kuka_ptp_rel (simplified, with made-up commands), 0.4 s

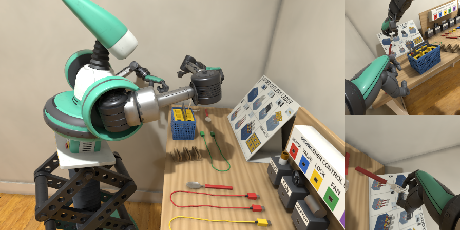R joints 113 15 -96 90 37 -80 49, 642 9 210, 49 -44 -75, 85 42 32, 6, tips 18 31 107, 19 60 108, 6 45 63, -10 43 56, -22 42 51. L joints 3 44 21 131 91 -72 -10, 413 202 115, 7 -49 -87, -73 57 -37, 19, tips 16 -23 107, 17 -71 108, 6 -43 74, -10 -41 66, -21 -40 59. Torso joints 208. Base. Camera -120 -855 583, 45 78 -43, 88 -47 7

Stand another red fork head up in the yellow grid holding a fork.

R: PTP_REL {A1 7.72, A2 7.53, A3 -2.91, A4 20.02, A5 -3.28, A6 -2.26, A7 -11.77}
R: GRIP(0.0)
R: SET_thumb({thumb_x -0.7, thumb_y 2.0, thumb_z -1.0})
R: SET_index({index_x 0.1, index_y -2.2, index_z -1.1})
L: GRIP(19.7)
